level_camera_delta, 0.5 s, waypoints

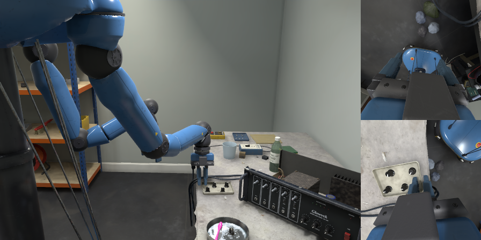R 91 610 1127, 1 97 -26, -100 0 -2, 16. L -133 531 1228, 0 100 0, 68 0 -74, 94. Base. Camera 1393, 0 28 96, 100 0 0

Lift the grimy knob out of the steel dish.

R551450326513434509512 L500500500 B500500500
